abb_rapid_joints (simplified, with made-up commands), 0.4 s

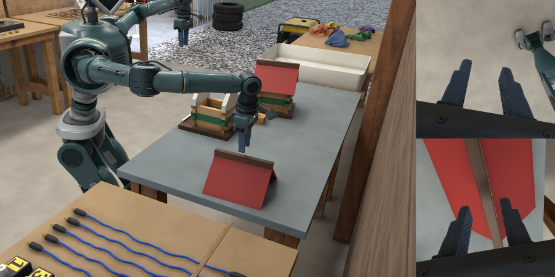R joints 101 50 -107 61 -80 86 -143, 562 -426 154, 1 -1 -100, -46 -89 0, 35. L joints 121 76 -97 110 -75 109 6, 368 376 282, -1 0 -100, -50 -87 0, 35. Torso joints 429. Base. Camera 364 -1481 736, 7 88 -47, 100 -6 4
T_ROB_R: MoveAbsJ [101.3,49.9,-107.4,60.7,-79.7,85.6,-143.5], v10, fine, tool0;
T_ROB_R: g_MoveTo 35.1;
T_ROB_L: MoveAbsJ [120.9,76.5,-97.2,110.4,-74.6,109.2,6.0], v10, fine, tool0;
T_ROB_L: g_MoveTo 34.7;
Set_torso [428.5];
Set_base [0.0,0.0,0.0];

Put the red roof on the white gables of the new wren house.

T_ROB_R: MoveAbsJ [100.5,49.9,-107.5,60.4,-80.0,84.7,-143.6], v20, fine, tool0;
Set_base [0.1,0.1,0.0];
